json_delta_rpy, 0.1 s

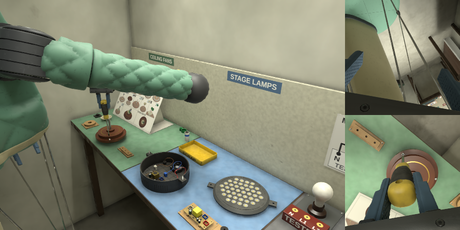R 519 -20 228, -4 -2 -100, -47 88 0, 31. L 244 278 -8, -16 -65 -74, 51 -70 50, 110. Base. Camera -295 -895 679, 79 46 -41, 50 -87 -2

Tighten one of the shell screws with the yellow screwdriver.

{"right": {"position": {"x": 0.1, "y": 0.4, "z": 0.8}, "rotation": {"roll": 0.1, "pitch": 0.0, "yaw": 12.4}, "grip": 0.20}}
